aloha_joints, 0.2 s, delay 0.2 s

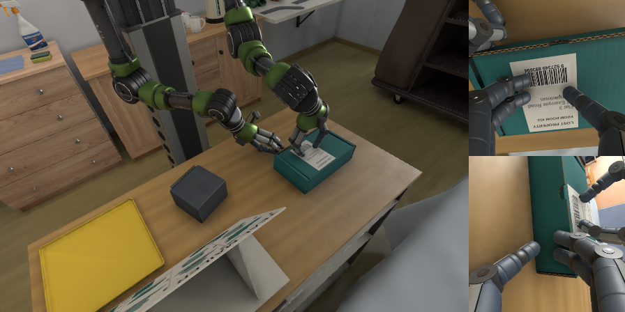R joints -18 -6 102 15 -75 3, 543 -26 865, 79 38 -48, 55 -10 83, 15, tips 0 -17 145, 12 16 147, -12 14 146. L joints -28 33 65 -41 -97 -89, 630 15 900, 4 -1 -100, 38 93 1, 37, tips 0 28 145, 12 -26 146, -12 -26 146. Torso joints 669. Base. Camera 867 -492 1430, -52 46 -72, 71 70 -8
[-0.483, 0.570, 1.132, -0.715, -1.695, -1.555, 0.29, 0.000, 0.028, 0.145, 0.012, -0.026, 0.146, -0.012, -0.026, 0.146, -0.311, -0.113, 1.784, 0.267, -1.306, 0.058, 0.12, 0.000, -0.017, 0.145, 0.012, 0.016, 0.147, -0.012, 0.014, 0.146, 0.669, 0.000, 0.000, 0.000]

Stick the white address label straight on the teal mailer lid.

[-0.499, 0.483, 1.300, -0.721, -1.774, -1.603, 0.31, 0.000, 0.028, 0.145, 0.012, -0.028, 0.147, -0.012, -0.028, 0.146, -0.325, -0.136, 1.842, 0.261, -1.338, 0.082, 0.13, 0.000, -0.017, 0.145, 0.012, 0.016, 0.147, -0.012, 0.019, 0.148, 0.669, 0.000, 0.000, 0.000]
